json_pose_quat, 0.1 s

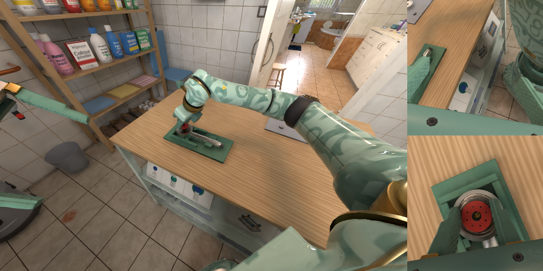R 615 -147 72, 42 20 -88, 44 -90 0, 37. L 386 99 280, -30 -75 -60, -70 59 -40, 110. Base. Camera 194 -35 433, 63 -31 -71, -44 -90 0
{"right": {"position": [0.615, -0.147, 0.072], "rotation": [0.054, -0.946, -0.217, -0.234], "gripper": 0.037}, "left": {"position": [0.386, 0.099, 0.280], "rotation": [0.295, 0.297, -0.842, 0.339], "gripper": 0.110}, "base": [0.000, 0.000, 0.000]}

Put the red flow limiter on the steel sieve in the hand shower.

{"right": {"position": [0.616, -0.147, 0.064], "gripper": 0.031}, "left": {"position": [0.385, 0.099, 0.280]}}
